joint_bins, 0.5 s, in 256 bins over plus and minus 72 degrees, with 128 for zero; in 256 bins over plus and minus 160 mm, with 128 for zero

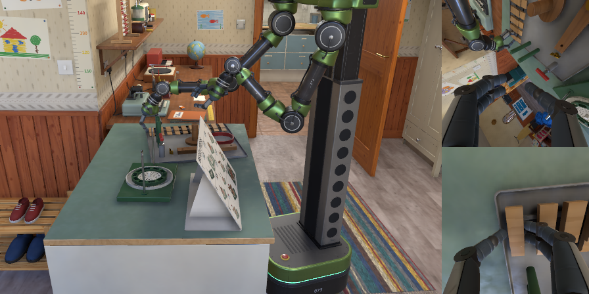R joints 15 35 55 9 -50 165, 738 -379 30, 0 0 -100, -100 7 0, 28, tips 0 -23 145, 12 22 147, -12 22 147. L joints -29 13 124 -12 -108 -43, 573 -57 275, 60 -62 -51, 5 66 -75, 30, tips 0 24 145, 12 -23 146, -12 -23 146. Torso joints 640. Base. Camera 993 1627 790, -28 -87 -39, -95 30 2

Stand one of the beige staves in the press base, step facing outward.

128 128 127 128 129 128 57 128 124 129 128 130 128 128 131 128 128 128 128 128 128 128 61 128 128 128 128 128 128 128 128 128 128 128 128 128
